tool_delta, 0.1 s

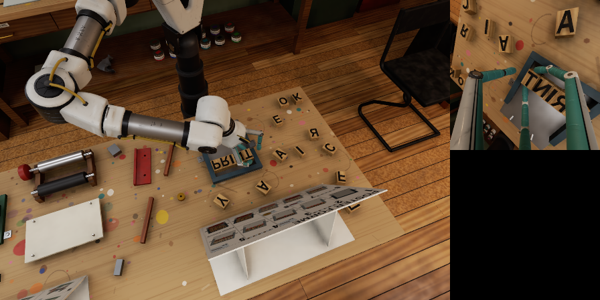R 67 804 512, 40 90 17, -86 43 -29, 47, tips 0 -30 199, 26 15 200, -25 15 199. Base. Camera 839, -2 84 54, 100 3 0

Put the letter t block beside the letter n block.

R500501503500500500485t500500500i494499499m505499499 B500500500
